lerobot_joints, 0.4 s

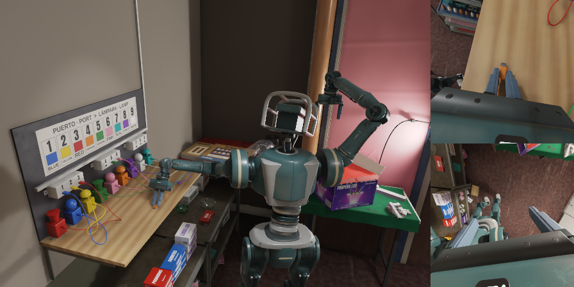R joints 2 143 34 89 -31 112 -152, 303 -286 415, 0 0 -100, 0 -100 0, 110. L joints 63 9 84 107 -94 -81 45, 115 617 18, -56 21 -80, 36 93 -1, 16. Torso joints 494. Base. Camera -1178 366 827, 94 -3 -35, -4 -100 0
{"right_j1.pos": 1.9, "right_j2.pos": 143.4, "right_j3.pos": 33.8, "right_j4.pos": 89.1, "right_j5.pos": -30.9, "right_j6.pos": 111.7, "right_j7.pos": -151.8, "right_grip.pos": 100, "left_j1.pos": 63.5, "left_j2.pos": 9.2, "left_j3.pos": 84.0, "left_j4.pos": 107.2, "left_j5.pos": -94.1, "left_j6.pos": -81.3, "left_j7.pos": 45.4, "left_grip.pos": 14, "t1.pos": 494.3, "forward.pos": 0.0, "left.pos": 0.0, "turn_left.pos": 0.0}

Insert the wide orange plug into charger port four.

{"right_j1.pos": 2.0, "right_j2.pos": 143.4, "right_j3.pos": 33.8, "right_j4.pos": 89.1, "right_j5.pos": -30.9, "right_j6.pos": 111.7, "right_j7.pos": -151.8, "right_grip.pos": 100, "left_j1.pos": 68.1, "left_j2.pos": 9.4, "left_j3.pos": 76.9, "left_j4.pos": 112.6, "left_j5.pos": -97.0, "left_j6.pos": -82.9, "left_j7.pos": 33.8, "left_grip.pos": 0, "t1.pos": 494.4, "forward.pos": 0.0, "left.pos": 0.0, "turn_left.pos": 0.0}
